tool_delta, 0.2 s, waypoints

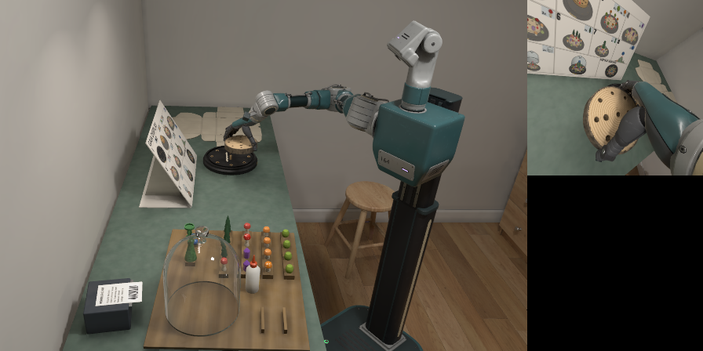R -47 798 1673, 1 100 0, -83 1 56, 96, tips 15 -23 117, 22 118 117, 4 118 120, -13 114 118, -28 109 99. Base. Camera 965, 3 49 87, 100 -6 0

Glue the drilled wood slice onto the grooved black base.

R455554504499501499500t496516505i499486505m501489502r501491503l500500500 B500500500
